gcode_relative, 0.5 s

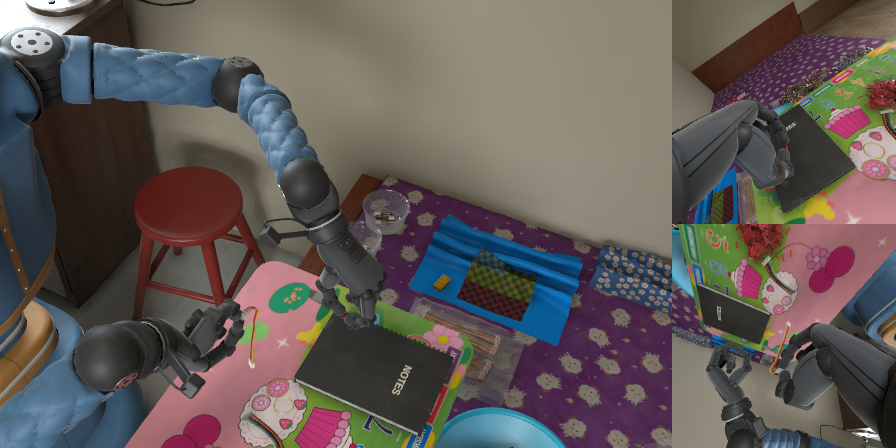R 609 45 451, 23 97 -3, -15 1 -99, 0, tips 17 37 108, 25 54 109, 6 45 64, -13 42 57. L 715 173 353, 1 -17 -99, -100 10 -3, 0, tips 17 -33 107, 25 -54 109, 6 -45 64, -13 -42 57. Camera 963 -453 1254, -28 64 -72, 90 43 4

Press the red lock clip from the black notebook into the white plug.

T1 G91 G1 X-6.8 Y1.6 Z3.1 A1.1 B-0.9 C1.1 S0.0
T2 G91 G1 X-30.5 Y-12.1 Z39.8 A-19.6 B3.7 C-0.9 S0.2
